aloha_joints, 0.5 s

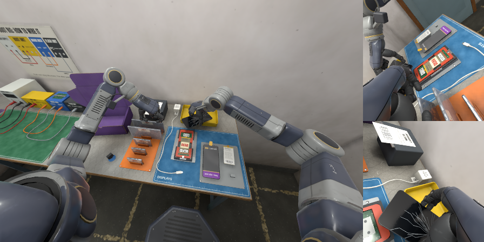R joints 22 76 -79 82 60 -64 24, 570 3 76, 0 0 -100, 81 59 0, 70, tips 15 5 124, 23 90 126, 6 90 125, -10 42 56, -22 41 51. L joints 48 64 -53 85 92 -103 -57, 470 205 124, 0 0 -100, 0 100 0, 24, tips 16 -20 106, 16 -74 108, 6 -44 74, -10 -40 66, -22 -39 60. Torso joints 514. Base. Camera 112 13 554, 66 10 -74, 15 -99 0
[0.831, 1.121, -0.924, 1.484, 1.599, -1.800, -1.001, 0.25, 0.016, -0.020, 0.106, 0.016, -0.074, 0.108, 0.006, -0.044, 0.074, -0.010, -0.040, 0.066, -0.022, -0.039, 0.060, 0.386, 1.320, -1.387, 1.434, 1.045, -1.112, 0.422, 0.73, 0.015, 0.005, 0.124, 0.023, 0.090, 0.126, 0.006, 0.090, 0.125, -0.010, 0.042, 0.056, -0.022, 0.041, 0.051, 0.514, 0.000, 0.000, 0.000]

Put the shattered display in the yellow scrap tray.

[0.818, 1.113, -0.930, 1.497, 1.591, -1.788, -0.982, 0.25, 0.016, -0.019, 0.106, 0.016, -0.073, 0.107, 0.006, -0.044, 0.074, -0.010, -0.040, 0.067, -0.021, -0.039, 0.060, 0.274, 1.357, -1.391, 1.267, 0.873, -1.192, 0.772, 0.58, 0.015, 0.022, 0.124, 0.023, 0.082, 0.126, 0.006, 0.079, 0.124, -0.010, 0.042, 0.056, -0.022, 0.041, 0.051, 0.515, 0.000, 0.000, 0.000]
